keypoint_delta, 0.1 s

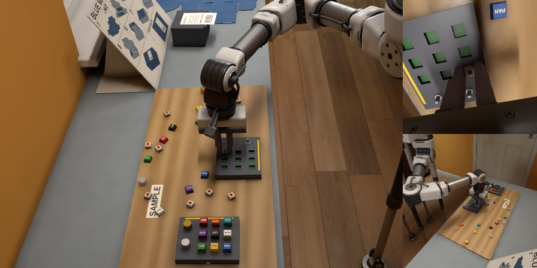R -18 842 863, 0 100 0, -100 0 7, 14. Base. Camera 885, -6 67 74, 100 9 0

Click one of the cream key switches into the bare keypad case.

R500498499487500501514500499 B500500500
